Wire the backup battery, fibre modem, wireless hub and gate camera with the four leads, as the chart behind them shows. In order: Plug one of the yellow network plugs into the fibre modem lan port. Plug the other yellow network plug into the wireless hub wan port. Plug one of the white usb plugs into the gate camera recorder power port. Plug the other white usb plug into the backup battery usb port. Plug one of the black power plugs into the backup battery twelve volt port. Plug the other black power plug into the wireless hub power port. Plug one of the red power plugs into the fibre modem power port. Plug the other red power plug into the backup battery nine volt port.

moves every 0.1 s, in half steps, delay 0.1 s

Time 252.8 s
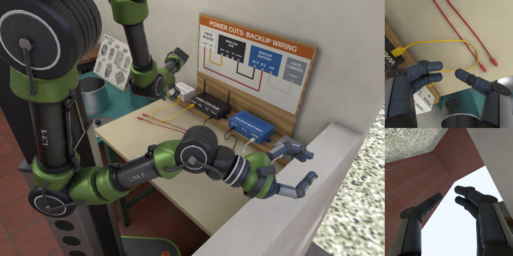C537 R564599352595508530478447582022t500480646i512519647m488519647e429622355 L472686560503600501405503468020t500519630i512482630m488482630e463622482

L399512526514442504500
L392530517513432500500
L396546508510428497500
L407566492504428492500
L420578479501430491500
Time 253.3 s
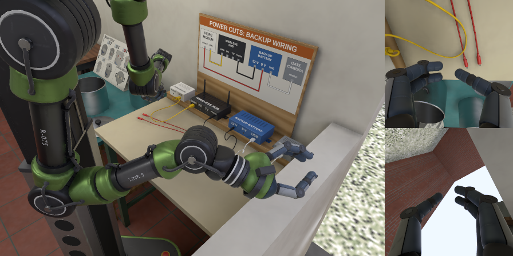C537 R564599351595508530478447582022t500480646i512519647m488519647e429622355 L451695562503600508431508429020t500519630i512482630m488482630e459622485

L439576473499440490500
L459562475499454492500
L476538483500472494500
L488518489499486498500
L496506495
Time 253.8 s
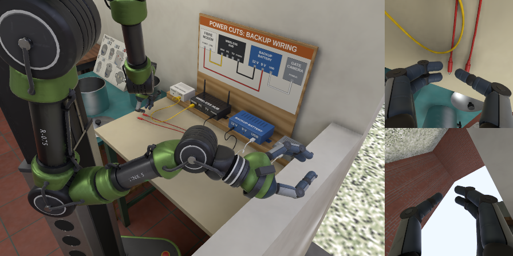C537 R564598352595508530478447582022t500480646i512519647m488519647e429622355 L445705559505599509451510413020t500519630i512482630m488482630e456621487

hold
hold
hold
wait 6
L497512503496498501500
L496526508495498504500
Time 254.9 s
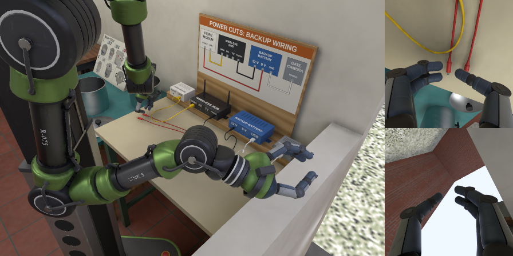C537 R564599351595508530478447582022t500480646i512519647m488519647e429622355 L445706559504600508452509413020t500519630i512482630m488482630e456621488

L496532508495498504500
L497532505
L498528501498500501500
L500524500
L499520498
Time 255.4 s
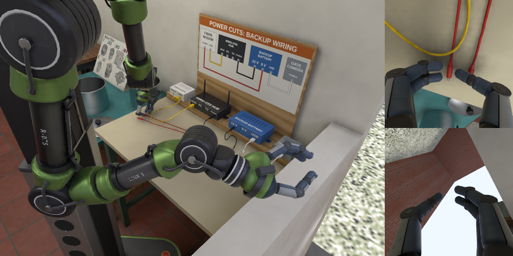C537 R564599352595508530478447582022t500480646i512519647m488519647e429622355 L444713560503600505452506412020t500519630i512482630m488482630e455619494

L499518498
L499514498
L500514500
L501514502t500502502
Lt500499502i500504500m500504500
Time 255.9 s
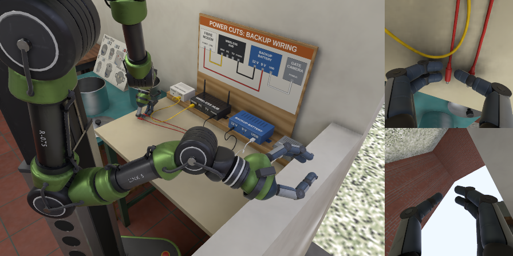C537 R564599351595507530478447582022t500480646i512519647m488519647e429622355 L444713559503600505452506412018t500517627i512482630m488482630e455619496

L501512502t500498502i500505500m500505500
hold
Lt500498503i500505500m500505500
Lt500499503i500505500m500505500
Lt500499503
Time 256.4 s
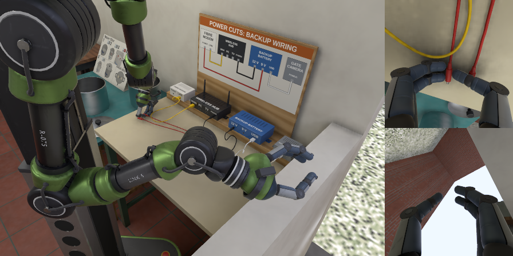C537 R564599351595507530478447582022t500480646i512519647m488519647e429622355 L444714560503600505452506412008t500513627i512488630m488488630e455619496

Lt500501503i500505500m500505500
Lt500499500i500503498m500503498
Lt500489493i500510494m500510494
Lt500481485i500516488m500516488
Lt500479484i500518488m500518488
hold
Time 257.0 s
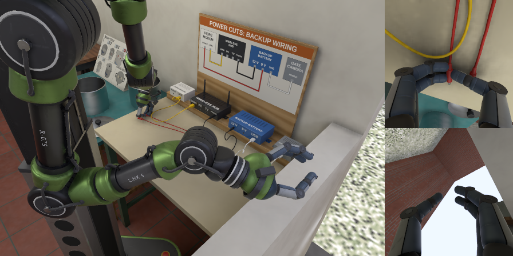C537 R564599351595508530478447582022t500480646i512519647m488519647e429622355 L444714560503600505452506412002t500510624i512492628m488491628e455619496

Lt500482488
hold
hold
hold
hold
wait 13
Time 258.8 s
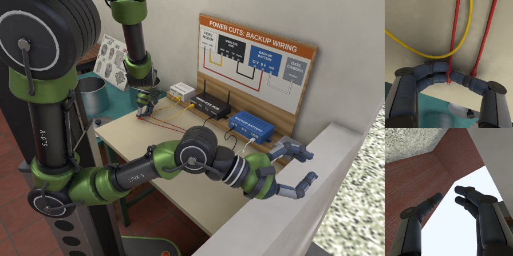C537 R564599351595508530478447582022t500480646i512519647m488519647e429622355 L444714560503600506452506412001t500509623i512491628m488491629e455619496

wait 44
L499502498
L499496498
L497490499
L494484502
L489478504t500482487i500518488m500519488
L485472505
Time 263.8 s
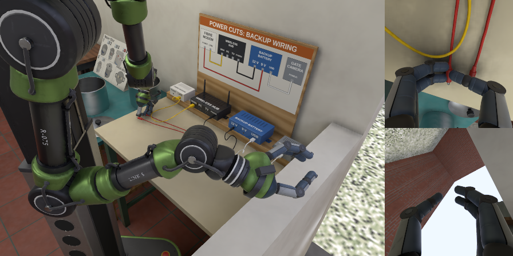C537 R564598352595508530478447582022t500480646i512519647m488519647e429622355 L444712560503600505452506412001t500509624i512492629m488491629e455619495

L483470507
L485466511502504499500
L498460521504518499500
L514452531508536498500
L530446541509554495500
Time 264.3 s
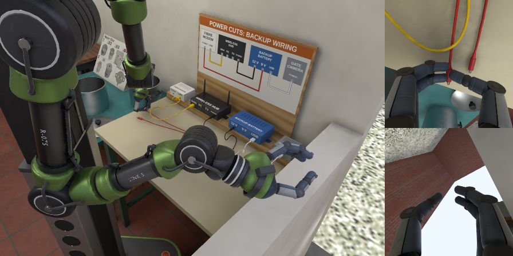C537 R564598352595508530478447582022t500480646i512519647m488519647e429622355 L442705564504600507445508417001t500509624i512492630m488491630e455619494

L539444544508564493500
L542450546504570492500
L544458545501572491500
L539466544498574492500
L536474541498574494500
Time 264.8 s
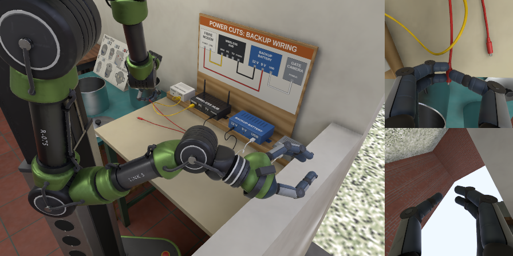C537 R564599351595508530478447582022t500480646i512519647m488519647e429622355 L451696573513599505414514452001t500509624i512492630m488491630e458619495

L531480538497574497500
L528486535497572497500
L525490532496572499500
L522494531496572501500
L519500527499574504500
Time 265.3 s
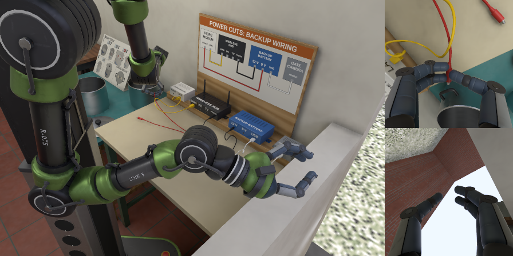C537 R564599352595508530478447582022t500480646i512519647m488519647e429622355 L457693581515599495401515501001t500509624i512492630m488491630e460617500

L514504525500574506500
L514506523503574510500
L512508519506572511500
L511512515508572512500
L512512513509570514500
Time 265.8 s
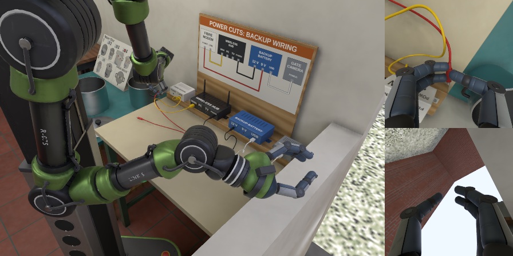C537 R564599352595508530478447582022t500480646i512519647m488519647e429622355 L460695586503600491417507555000t500509624i512492630m488491630e462617499

L511510509511558513500
L510504505509544510500
L507498502506526506500
L502498499503514503500
hold
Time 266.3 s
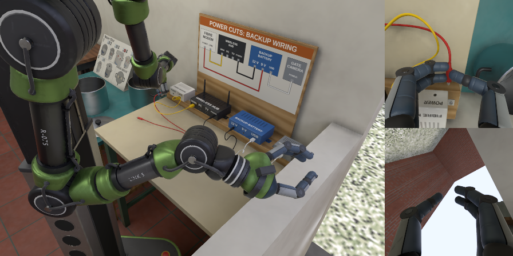C537 R564599352595508530478447582022t500480646i512519647m488519647e429622355 L462696587495600495432500574000t500509624i512492630m488491630e462619494

hold
hold
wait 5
L518508496
L536516495
L547520496500502500500
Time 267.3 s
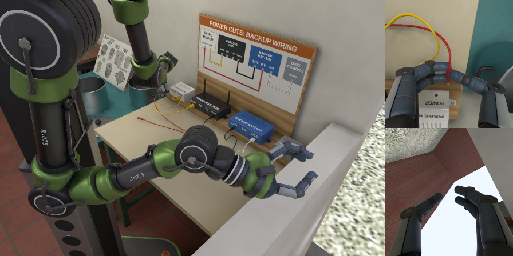C537 R564599352595508530478447582022t500480646i512519647m488519647e429622355 L464697587495600496433500574000t500509624i512492630m488491630e463619495

L546518498
L536512501
L528508504500502500500
L521504506
L517502507499502498500
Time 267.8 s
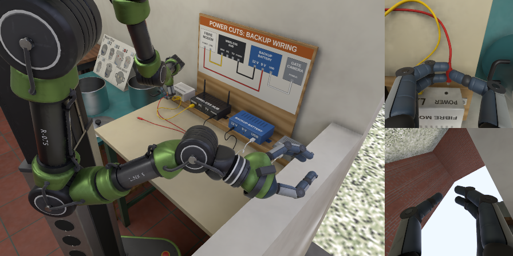C537 R564599352595508530478447582022t500480646i512519647m488519647e429622355 L471700588495600495434500575000t500509624i512492630m488491630e466618498

L513500507
L508498506
hold
hold
hold
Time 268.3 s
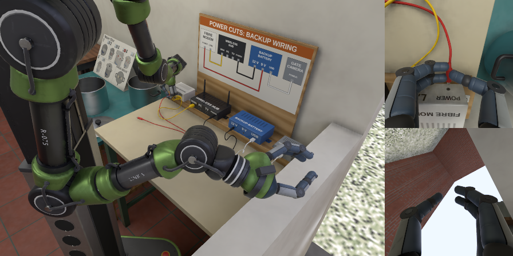C537 R564599352595508530478447582022t500480646i512519647m488519647e429622355 L473700589495600495434501575000t500509624i512492630m488491630e467617499

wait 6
L503498501
L506498505501500502500
L506498506
L506498506
L506498505
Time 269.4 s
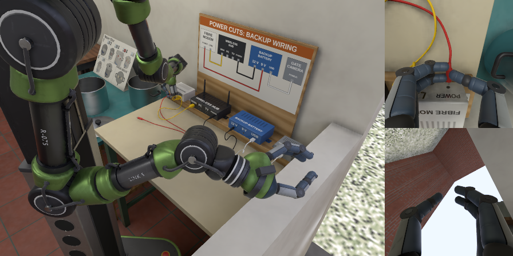C537 R564599352595508530478447582022t500480646i512519647m488519647e429622355 L474700590495600495434500575000t500509624i512492630m488491630e467616501

L506498505
L506498505
L506498505
hold
L504498505
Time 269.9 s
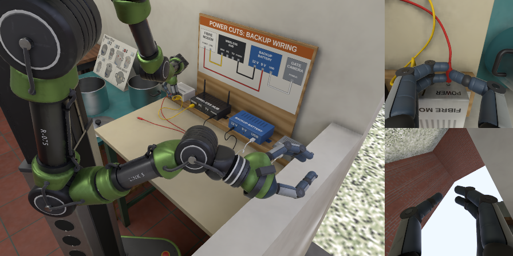C537 R564599351595508530478447582022t500480646i512519647m488519647e429622355 L476700591494600495434500575000t500509624i512492630m488491630e468615503

hold
hold
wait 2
L503496503
L506496505
L509498508502500499500
